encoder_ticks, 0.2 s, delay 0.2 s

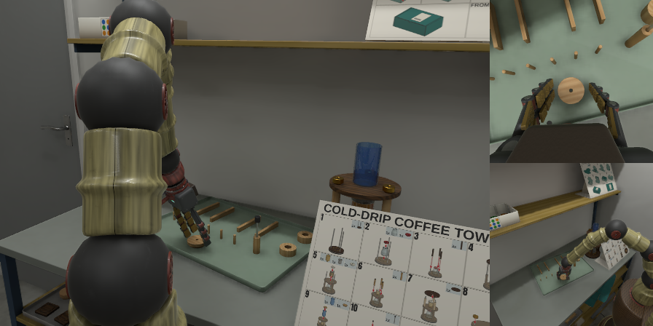R joints -17 20 33 90 -40 28 90, 653 101 857, 30 -23 -93, -63 -78 -1, 78. Torso joints 188. Base. Camera -361 -225 1397, 94 17 -28, 19 -98 2
1856,2281,2427,3074,1594,2372,3073,78,188,0,0,2048

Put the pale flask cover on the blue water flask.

1856,2282,2427,3073,1594,2372,3072,52,188,0,0,2048
